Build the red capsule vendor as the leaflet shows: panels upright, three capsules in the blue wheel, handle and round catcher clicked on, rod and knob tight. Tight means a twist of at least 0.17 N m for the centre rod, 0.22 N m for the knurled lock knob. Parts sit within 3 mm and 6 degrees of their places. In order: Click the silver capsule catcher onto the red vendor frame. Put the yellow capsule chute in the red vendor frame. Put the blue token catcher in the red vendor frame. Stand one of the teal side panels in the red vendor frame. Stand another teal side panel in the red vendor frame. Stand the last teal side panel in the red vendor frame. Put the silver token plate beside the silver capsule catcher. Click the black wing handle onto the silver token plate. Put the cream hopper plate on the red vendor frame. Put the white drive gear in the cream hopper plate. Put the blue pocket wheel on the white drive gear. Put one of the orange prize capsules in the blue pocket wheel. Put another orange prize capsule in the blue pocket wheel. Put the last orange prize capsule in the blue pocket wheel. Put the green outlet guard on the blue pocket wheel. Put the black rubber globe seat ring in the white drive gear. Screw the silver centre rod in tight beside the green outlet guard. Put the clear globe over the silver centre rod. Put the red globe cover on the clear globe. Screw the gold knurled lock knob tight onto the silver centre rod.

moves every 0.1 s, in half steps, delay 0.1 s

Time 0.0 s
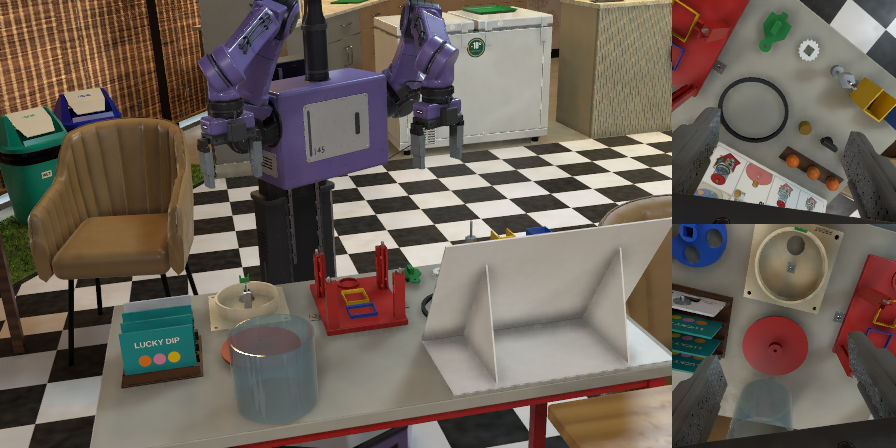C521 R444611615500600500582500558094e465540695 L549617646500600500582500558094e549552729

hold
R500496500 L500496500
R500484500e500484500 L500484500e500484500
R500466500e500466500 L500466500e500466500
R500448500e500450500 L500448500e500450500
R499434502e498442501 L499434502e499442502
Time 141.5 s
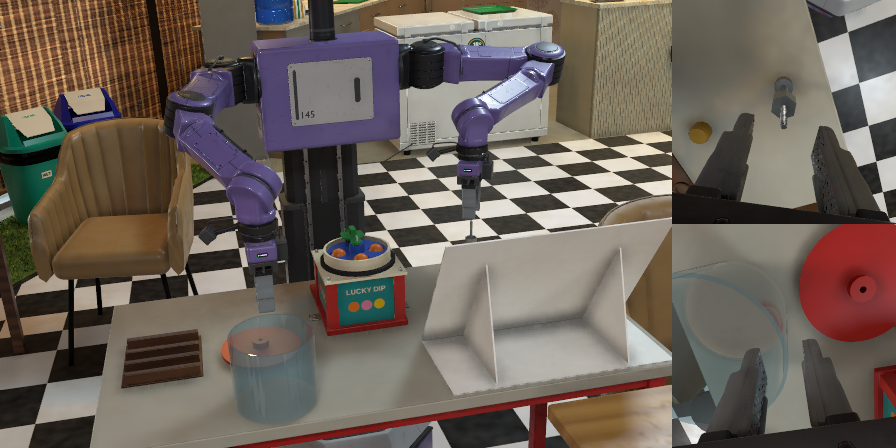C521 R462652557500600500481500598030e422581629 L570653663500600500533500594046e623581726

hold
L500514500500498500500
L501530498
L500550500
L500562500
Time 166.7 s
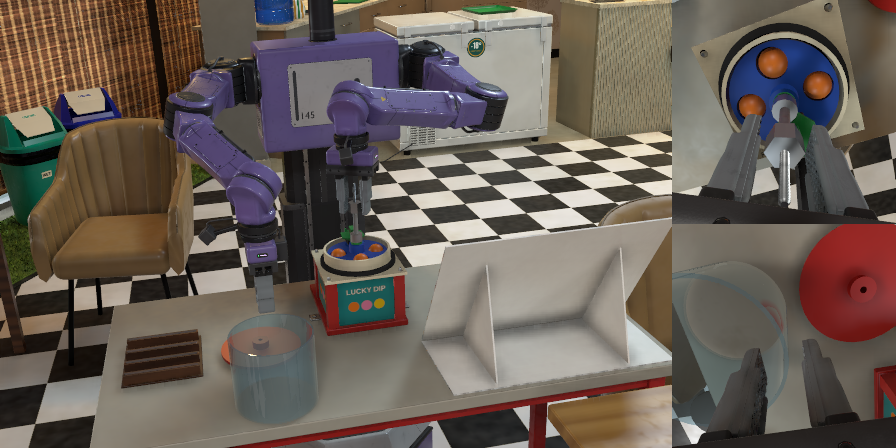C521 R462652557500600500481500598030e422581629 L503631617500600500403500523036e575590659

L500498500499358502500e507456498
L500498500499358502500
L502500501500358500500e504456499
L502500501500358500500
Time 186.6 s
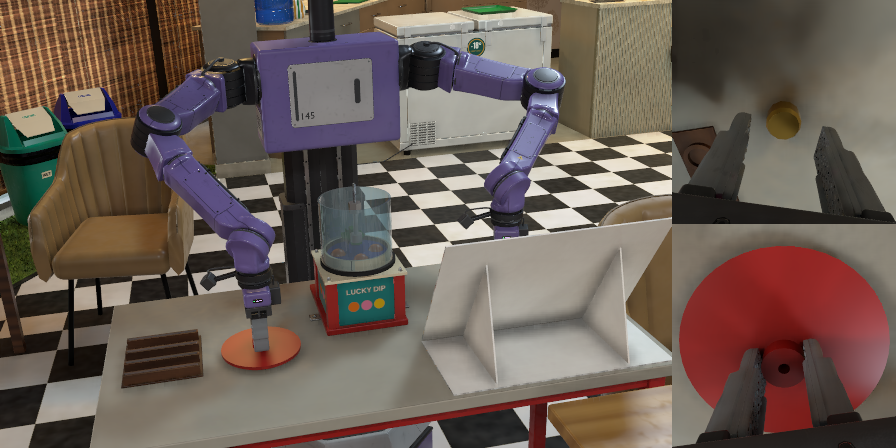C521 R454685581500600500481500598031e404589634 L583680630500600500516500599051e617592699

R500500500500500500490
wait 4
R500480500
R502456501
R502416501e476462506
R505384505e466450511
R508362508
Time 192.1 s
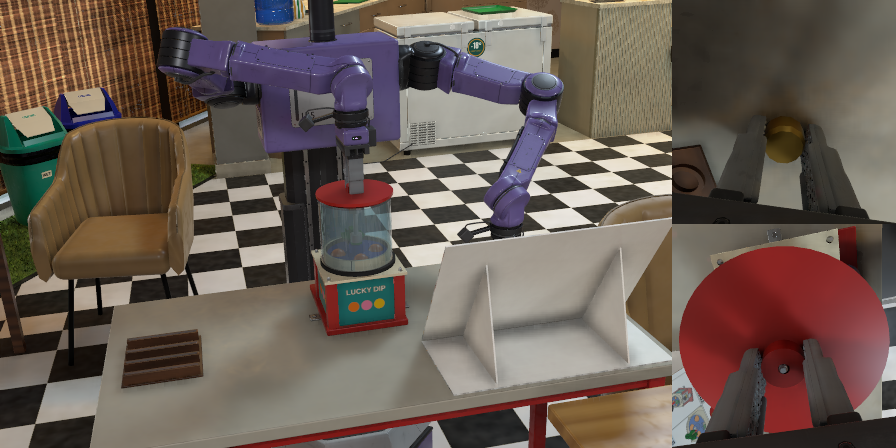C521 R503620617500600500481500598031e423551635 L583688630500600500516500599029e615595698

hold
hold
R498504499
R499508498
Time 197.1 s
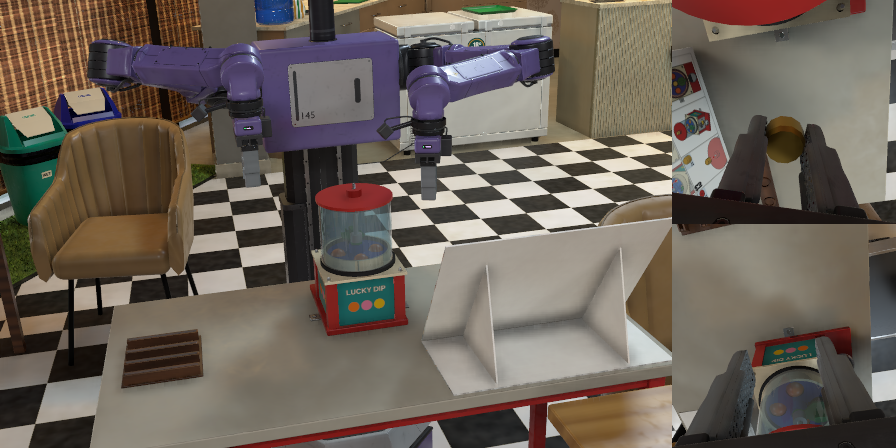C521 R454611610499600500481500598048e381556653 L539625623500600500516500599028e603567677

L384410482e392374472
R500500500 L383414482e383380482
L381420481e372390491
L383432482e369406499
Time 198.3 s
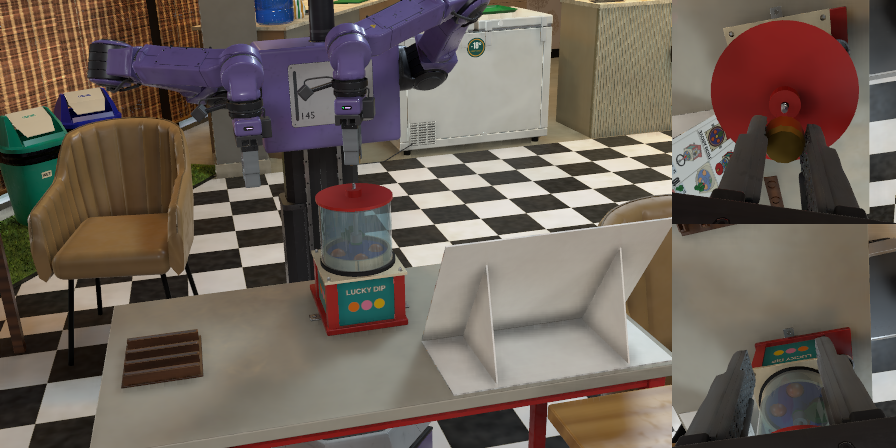C521 R453611610499600500481500598048e381556652 L504605617500600500516500599028e566534671

L500514500e495494503
L500528500e486492505
L500542500e480488505
L499546502e478490504
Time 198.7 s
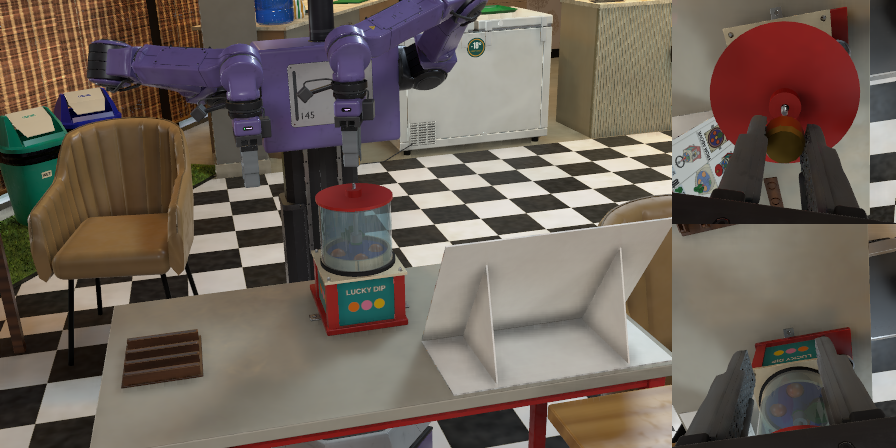C521 R453611610499600500481500598048e381556652 L504606617500600500516500599028e565533671

L499542502e484494500
L499536502
L500526500
L500522500
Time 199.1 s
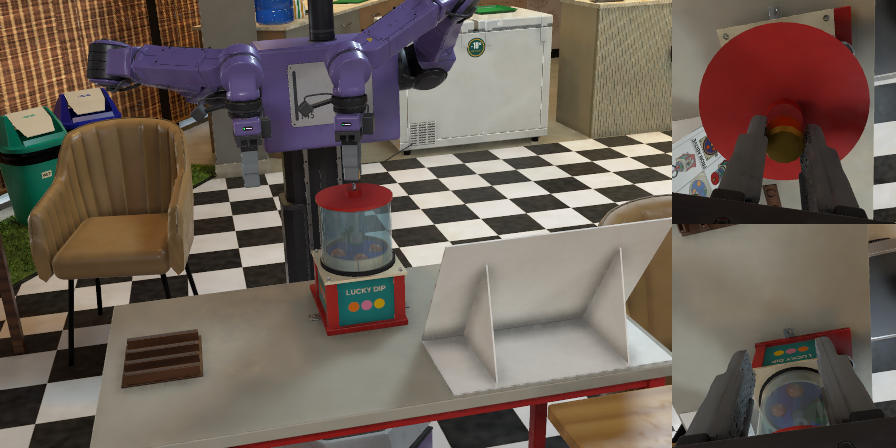C521 R453611610499600500481500598048e381556652 L503613617500600500516500599028e562532671

hold
hold
L500502500
hold
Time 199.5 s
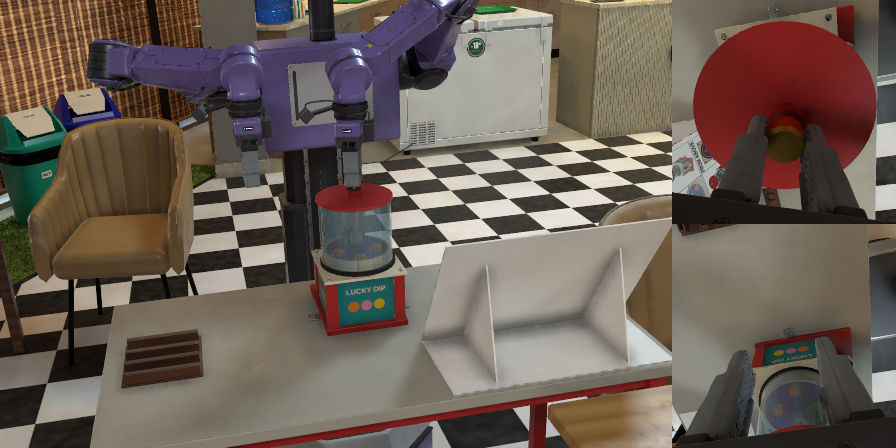C521 R453611610499600500481500598048e381556652 L503616617500600500516500599028e561533670

hold
L500506500
L500512500499504502500
L500512500499532502500
L500508500500564500500e523526486
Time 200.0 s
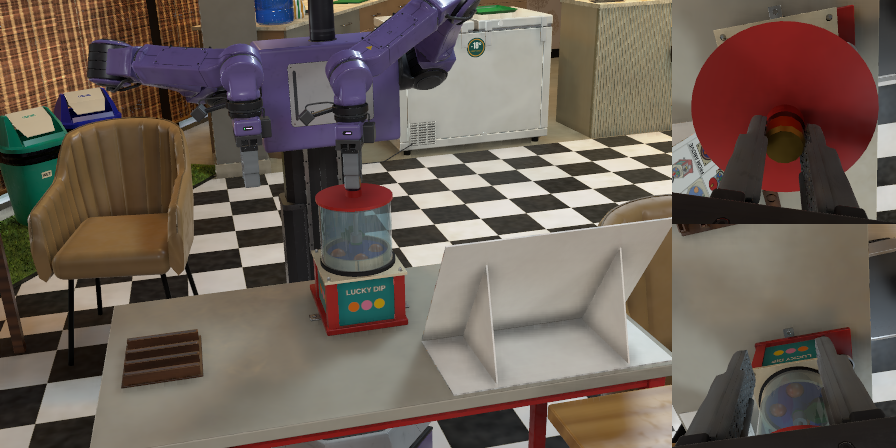C521 R453611610499600500481500598048e381556652 L503617617500600500517500599028e561533670

L500502500500600500500e533538480
L500502500500622500500
L500502500500634500500e537552477
L500502500500640500500
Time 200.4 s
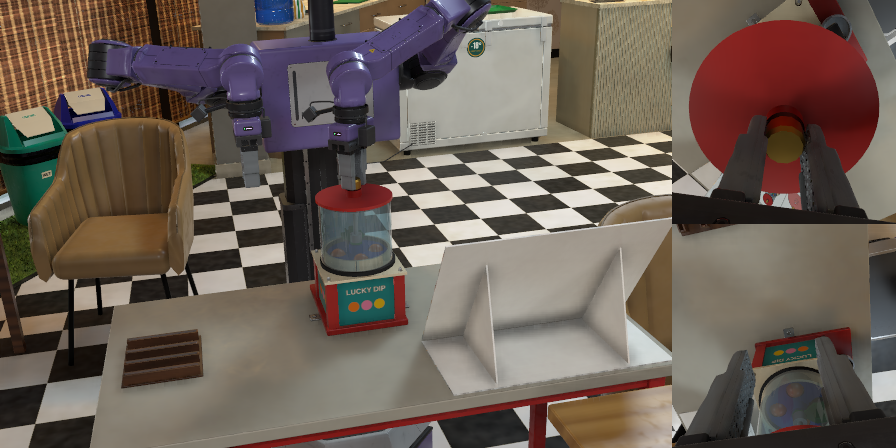C521 R453611610499600500481500598048e381556652 L503618617500600500564500577028e565538668

L500502500499642502500e534558476
L500502500499642502500
L500504500500642500500e527560478
L500504500500642500500
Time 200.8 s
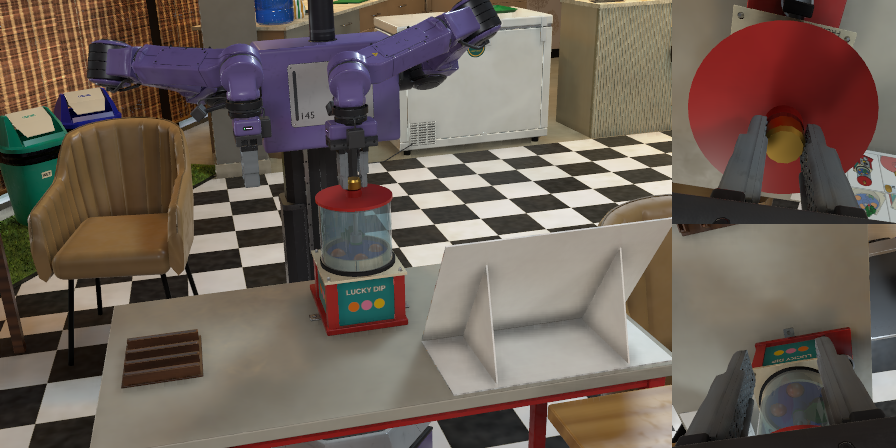C521 R453611610499600500481500598048e381556652 L503618617500600500599500511028e571546664

L500504500500644500500e521558483
L500504500500644500500e519560484
L502504501500644500500
L502504501500642500500e514558487
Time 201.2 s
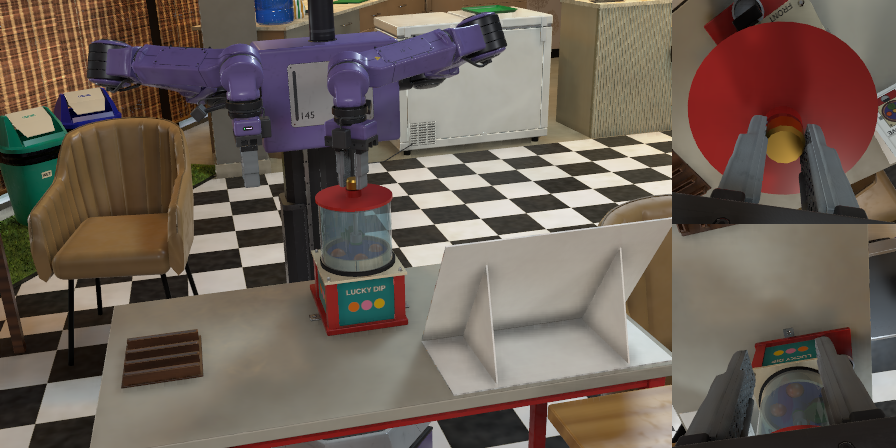C521 R453611610499600500481500598048e381556652 L503618617500600500579500438028e574554662

L502504501500642500500
L502504501500642500500e508560488
L502504501500644500500
L502504501500644500500e505560491
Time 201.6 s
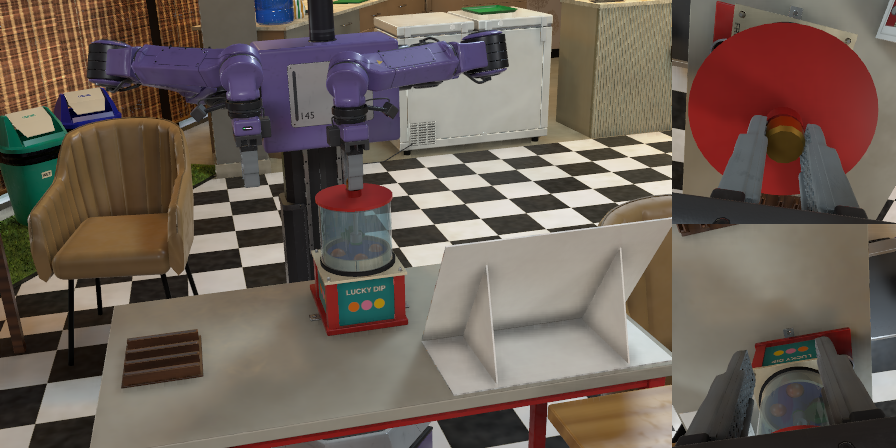C521 R453611610499600500481500598048e381556652 L503618617500600500514500401028e575563660

L502504501500644500500
L502504501500642500500e500560494
L502504499500642500500
Re498504499 L502504499500644500500e493562494
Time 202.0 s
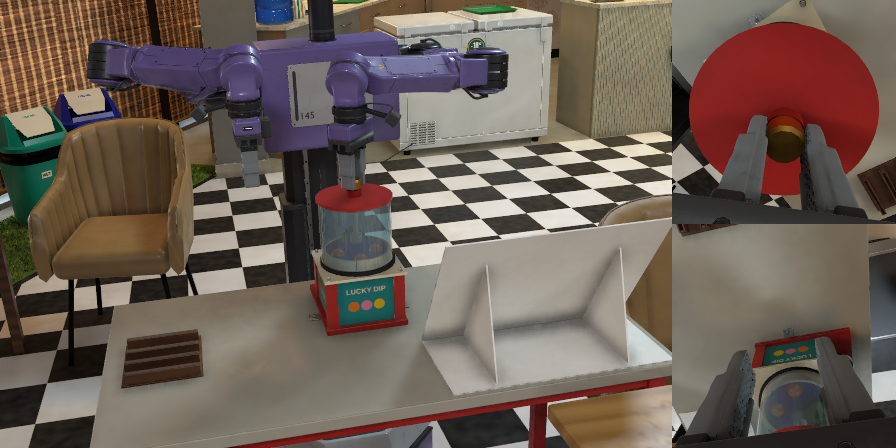C521 R453611610499600500481500598048e381557653 L503618617500600500433500426028e576573658

L502504499500644500500
L502504499500644500500e490562497
L501504498500642500500
L501504498500640500500e484562500
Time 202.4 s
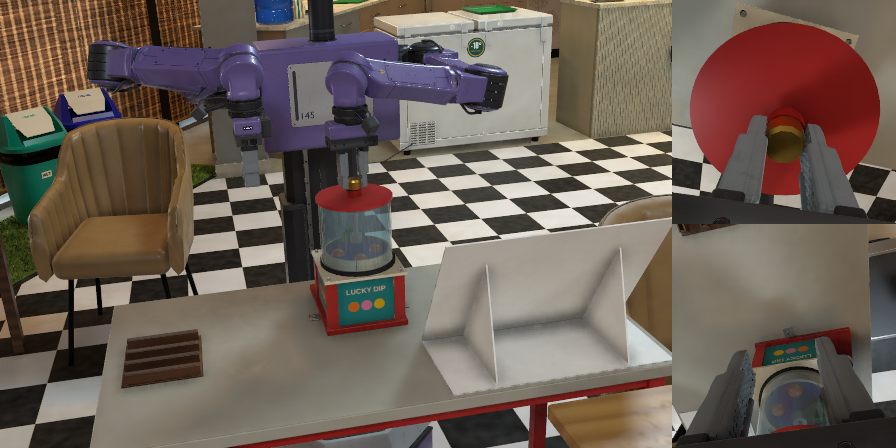C521 R453611610499600499481500598048e381557652 L503618617500600500401500485028e575580658

L501504498500632500500
L501504498500616500500e491534502
L501504498500582500500
hold
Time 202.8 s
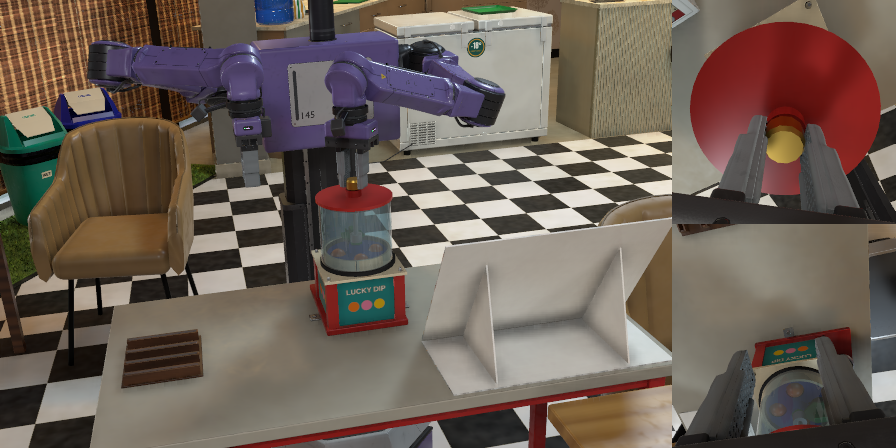C521 R453611610499600499481500598048e381557652 L503618617500600500414500552028e573588658

L501504498500520500500
hold
hold
hold
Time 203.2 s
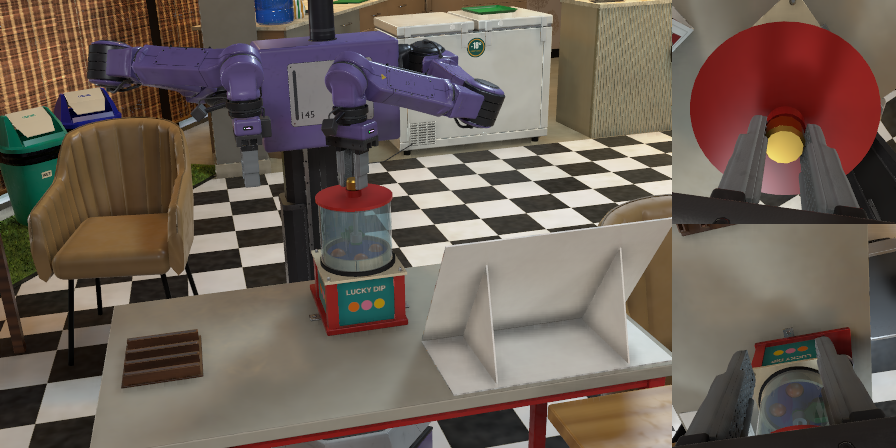C521 R453611610499600500481500598048e381557652 L503618617500600500422500563028e572588658

L501504498500500500512
hold
hold
hold
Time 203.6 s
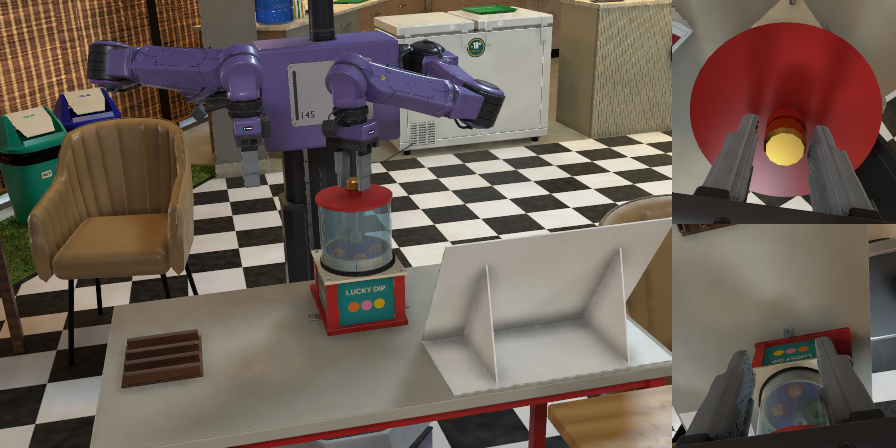C521 R453611610499600500481500598048e381557652 L503618617500600500422500563040e572589658

L499500502500494500500
L499500502500468500500
L500500500500434500500
L500500500500400500500e513458499
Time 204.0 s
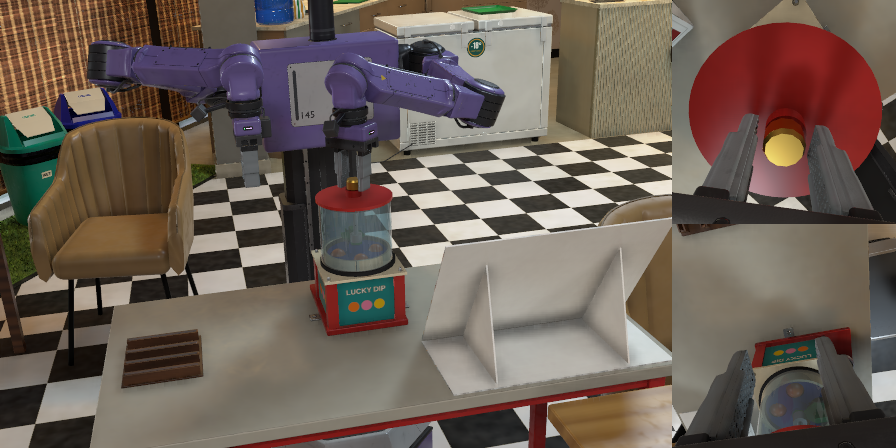C521 R453611610499600500481500598048e381557652 L503618617500600500417500556040e573588658

L500498500500378500500
L502498501500366500500e514450502
L500498500500362500500
L500500500500360500500e509446505
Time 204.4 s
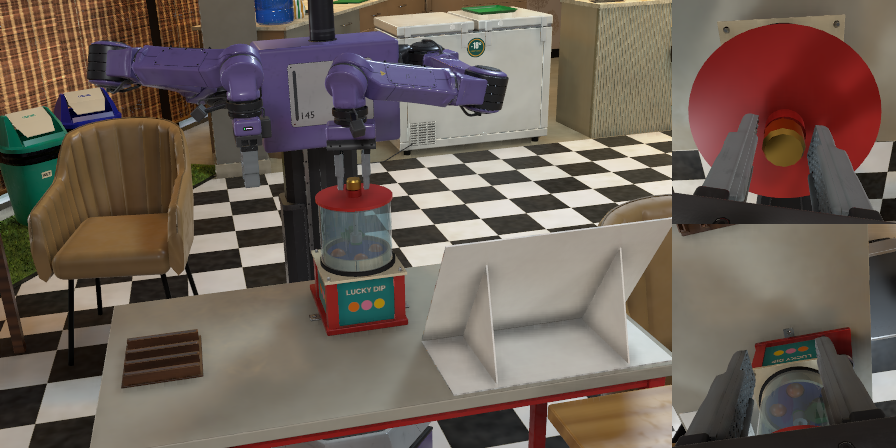C521 R453611610499600500481500598048e381557652 L503618617500600500400500495040e575581658

L500500500500358500500e503446503
L500500500500358500500
L500498500500358500500e504448507
L502498501500358500500
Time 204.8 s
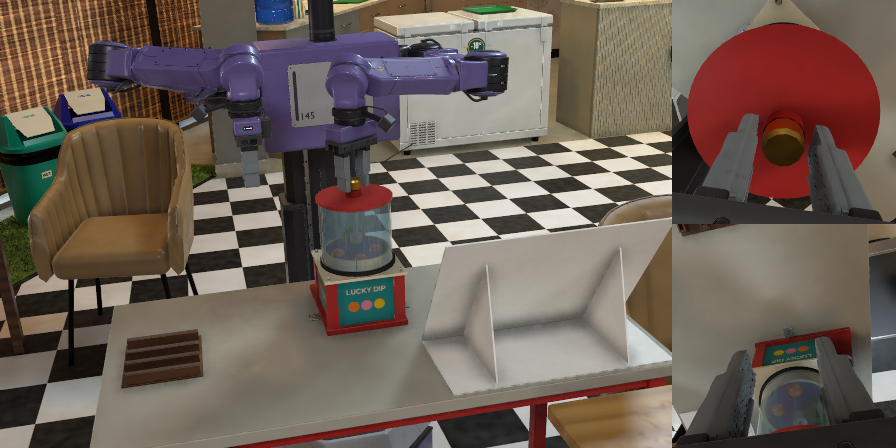C521 R453611610499600500481500598048e381557652 L503618617500600500432500427040e576572658

L502498501500358500500e498450508
L500498500500358500500
L500500500500358500500e493452509
L500500500500358500500
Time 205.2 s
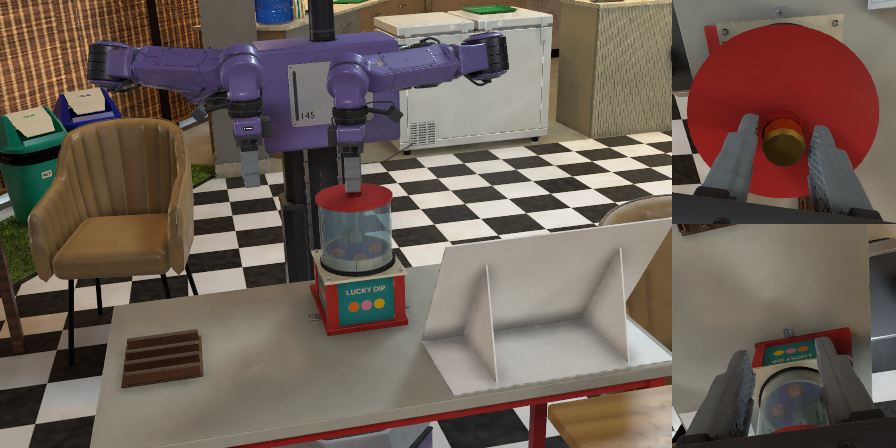C521 R453611610499600500481500598048e381557652 L503618617500600500503500400040e576564660

L500500500502358501500e490450512
L500500500500358500500
L500498500500358500500e486448515
L500498500500358500500
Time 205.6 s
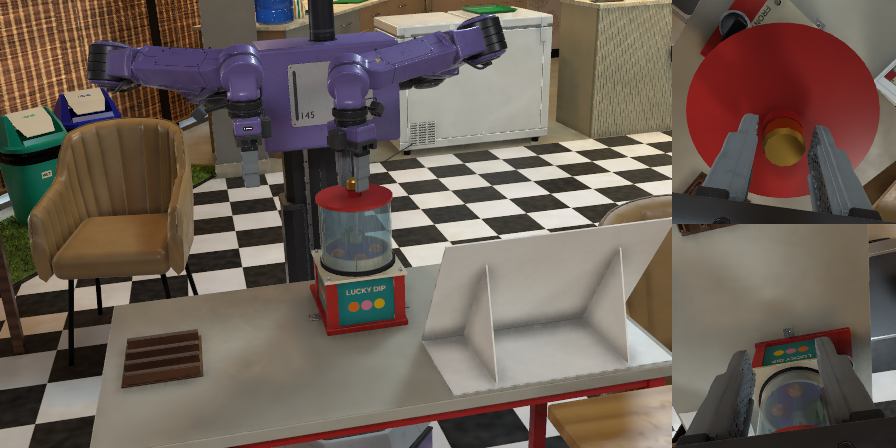C521 R453611610499600500481500598048e381557652 L503619617500600500572500431040e574555661

L500498500500360500500e483450518
L500498500499360502500
L502500501500358500500e476450520
L500500500500358500500
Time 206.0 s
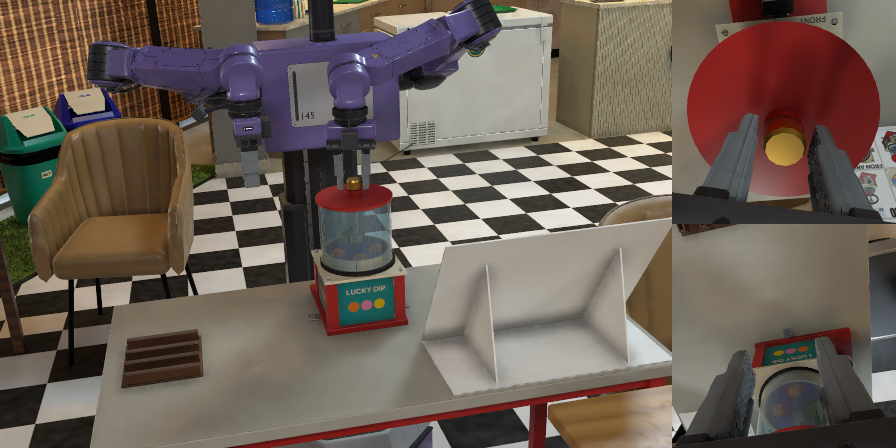C521 R453611610499600500481500598048e381557652 L503618617500600500600500501040e571547664

L500500500500358500500e469450521
L500498500500358500500
L500498500500360500500e464452523
L502498501500370500500
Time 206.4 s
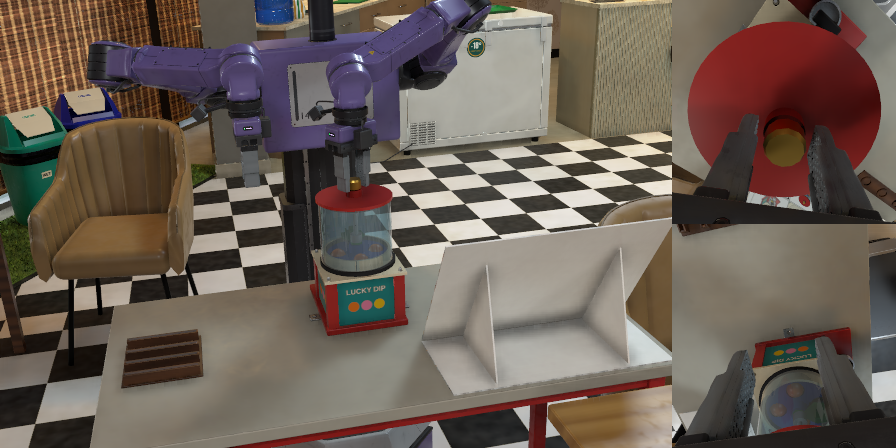C521 R453611610499600500481500598048e381557652 L503618617500600500571500571040e566538667

L502498499500386500500
L501498498498420499500
hold
L500500500
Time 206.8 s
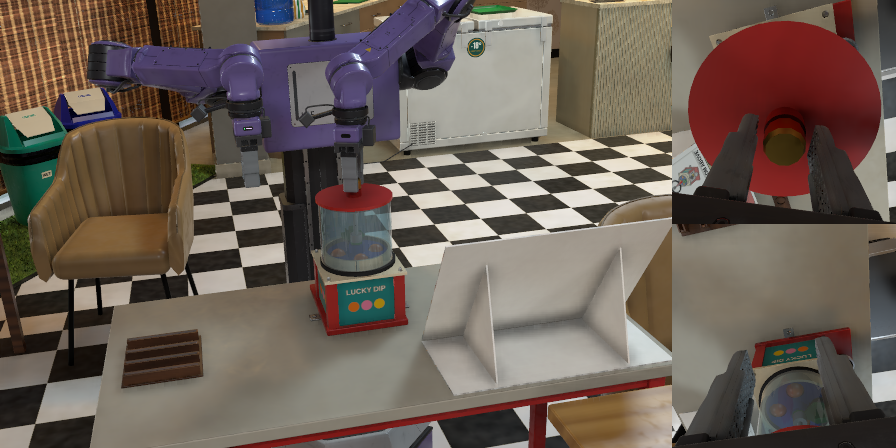C521 R453611610499600500481500598048e381557652 L503618617500600500520500598040e560532671

L499500502500496500460
L502500501
Le507506498
hold
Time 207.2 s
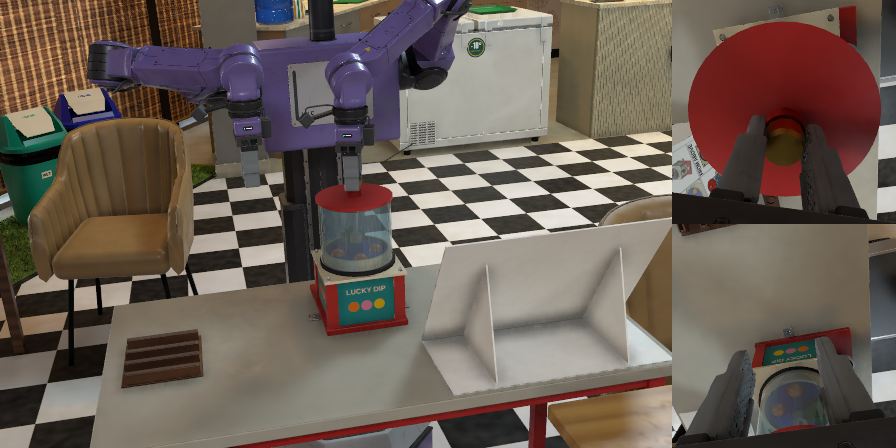C521 R453611610499600500481500598048e381557652 L503618617500600500516500599029e558531672

L500500500500504500500
L500500500500532500500
L500500500500566500500
L500500500500600500500e537534479
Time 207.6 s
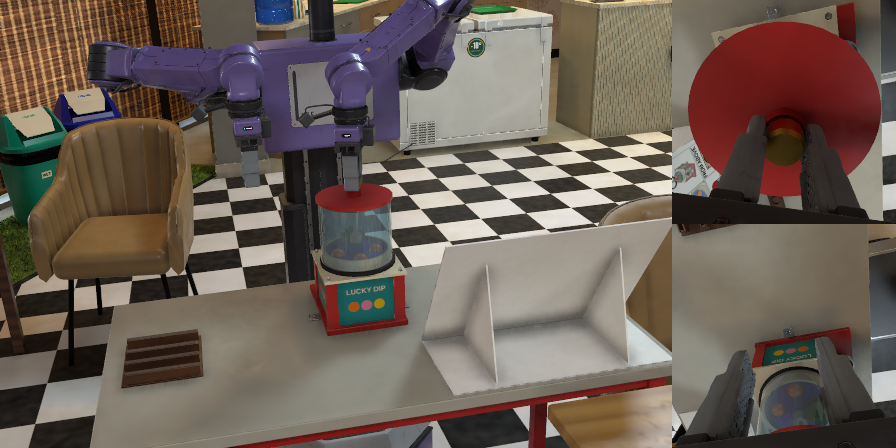C521 R453611610499600500481500598048e381557652 L503618617500600500523500597029e559532671

L500500500500622500500
L500500500502634501500e545552473
L500500500502638501500
L500500500502640501500e538558475
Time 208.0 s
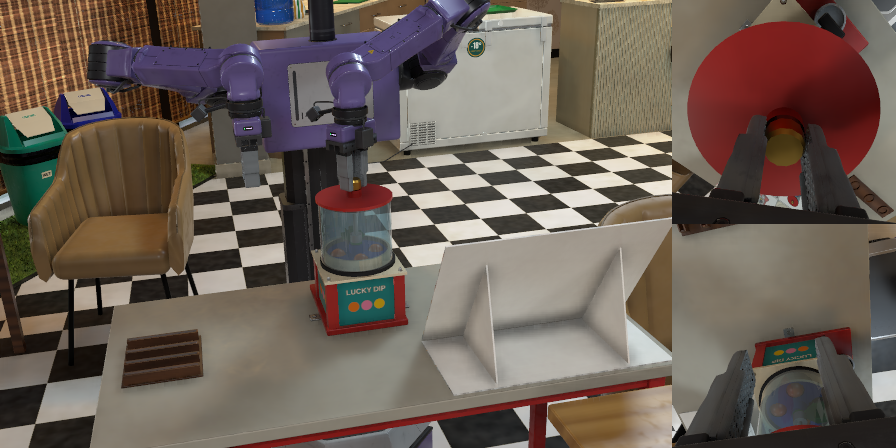C521 R453611610499600500481500598048e381557652 L503618617500600500577500563029e565537668

L500500500500642500500
L500500500500642500500e531556479
L500500500500642500500
L500500500500642500500e524558482
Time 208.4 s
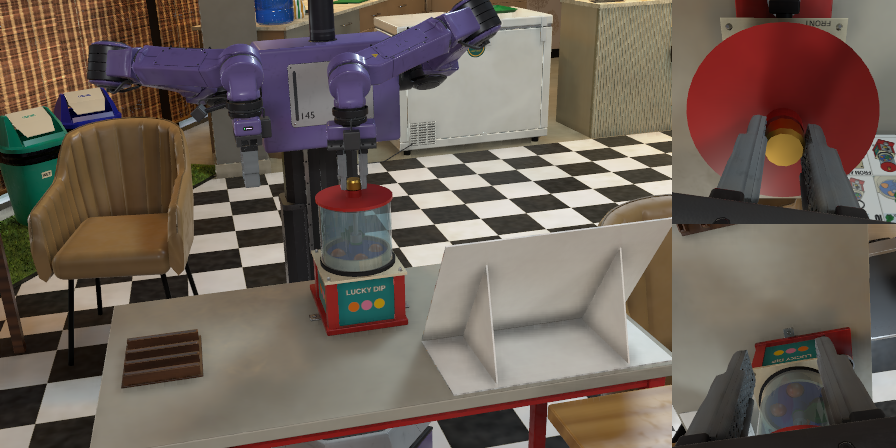C521 R453611610499600500481500598048e381557652 L503618617500600500600500491029e570546664

L500500500500642500500
L500500500502642501500e517558484
L500500500500642500500
L500500500500640500500e514558487
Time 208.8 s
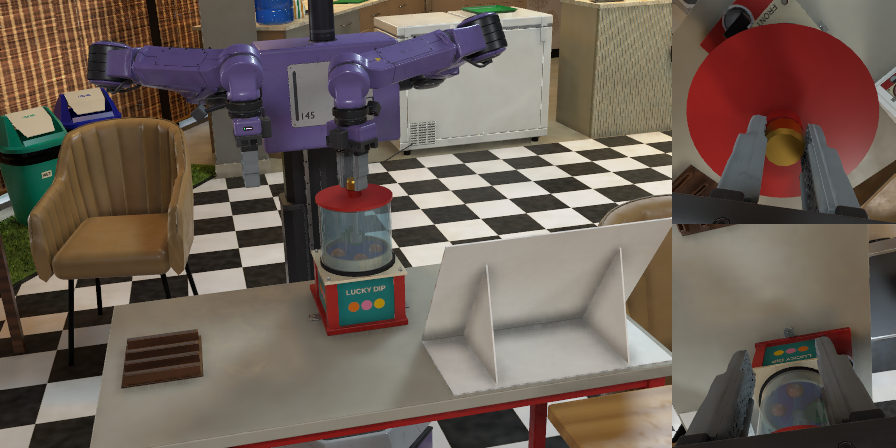C521 R453611610499600500481500598048e381557652 L503618617500600500565500424029e574554662

L500500500500640500500
L500500500500642500500e506560487
L500502500500642500500
L500502500502642501500e501558490
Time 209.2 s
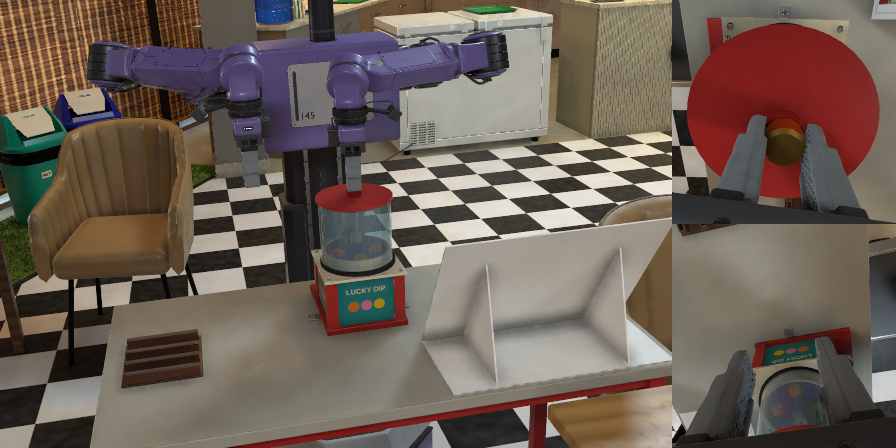C521 R453611610499600500481500598048e381557652 L503618617500600500493500400029e576563660

L500502500502642501500
L500502500502642501500e498554493
L500502500500642500500e497554495
Re499496502 L500502500500642500500e493558494
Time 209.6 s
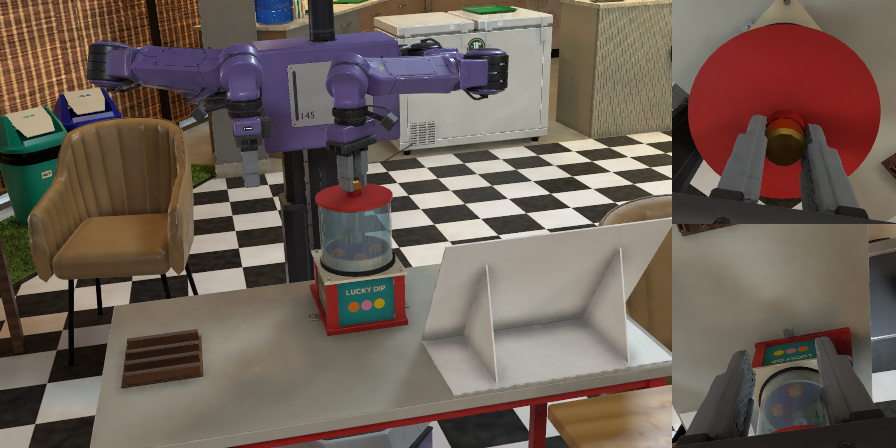C521 R453611610499600500481500598048e381557652 L503618617500600500425500433029e576571658

L500502500500642500500
L500502500500642500500e490558497
L500502500500640500500
L500502500500630500500e487556501
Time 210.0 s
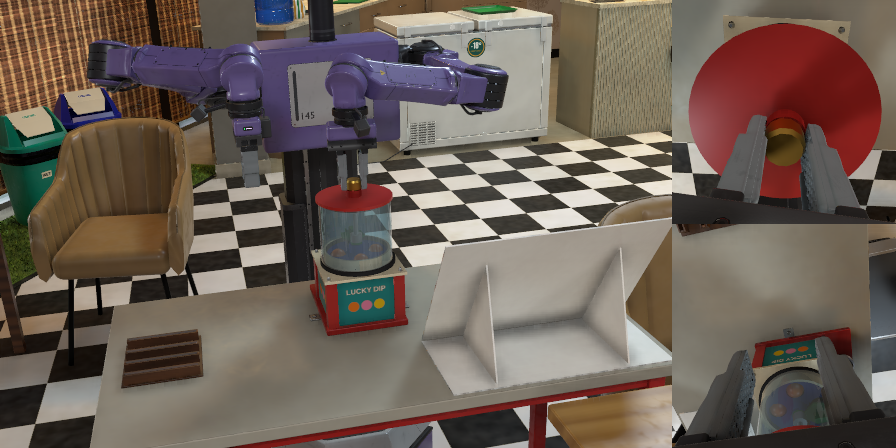C521 R453611610499600500481500598048e381556652 L503618617500600500400500505029e575580658

L500502500500616500500
L500502500500580500500
hold
L500502500500518500500
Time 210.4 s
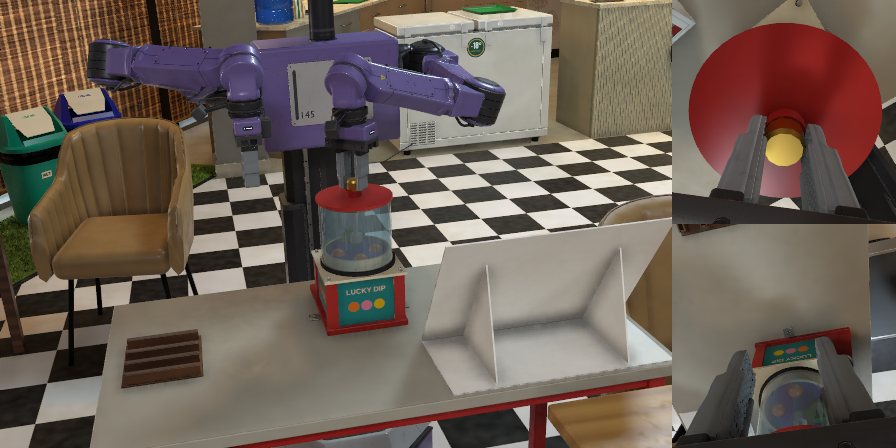C521 R453611610499600500481500598048e381556652 L503618617500600500419500559029e573587658

hold
hold
hold
L500502500500500500511
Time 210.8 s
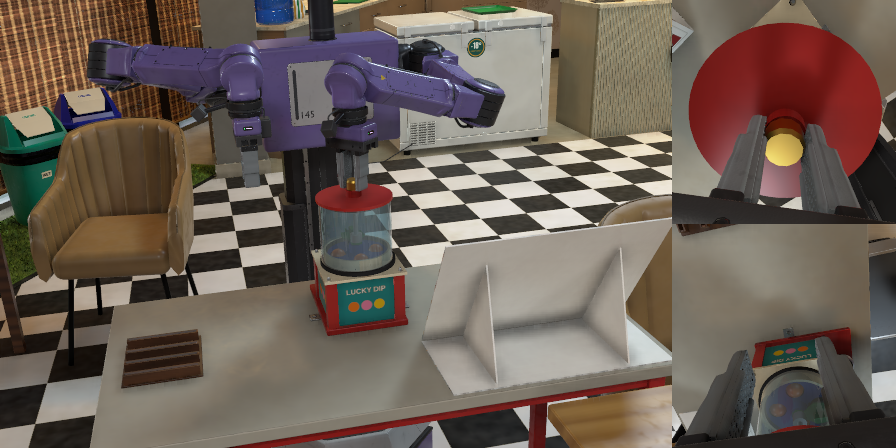C521 R453611610499600500481500598048e381556652 L503618617500600500422500563029e573588658

hold
hold
hold
L502498501500494500500
L502498501500468500500
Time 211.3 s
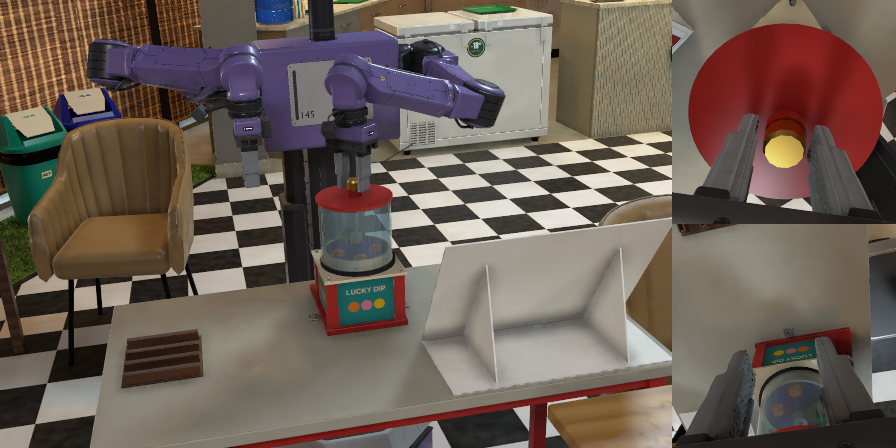C521 R453611610499600500481500598048e381556652 L503619617500600500422500563040e573588658

L502500501500434500500e510480501
L500500500500400500500
L500500500500378500500e509454498
L500498500500366500500
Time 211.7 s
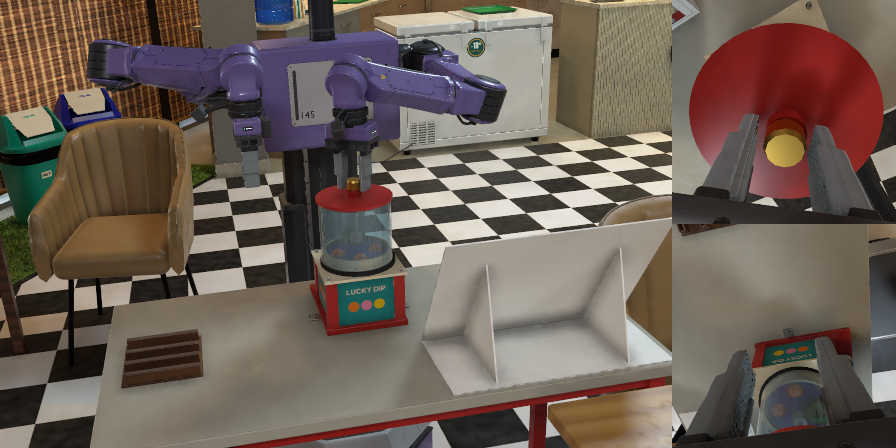C521 R453611610499600500481500598048e381556652 L503619617500600500408500539040e574585658

L500498500500360500500e512446503
L500498500500358500500
L500498500500358500500e505452504
L500500500500358500500
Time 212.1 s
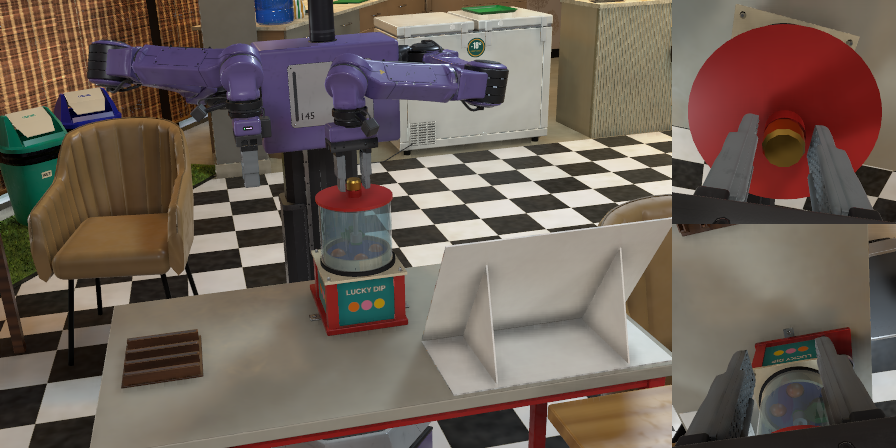C521 R453611610499600500481500598048e381556653 L503619617500600500406500467040e575576658

L500500500500358500500e504450507
L500500500500358500500
L500498500500360500500e498450508
L500498500500360500500
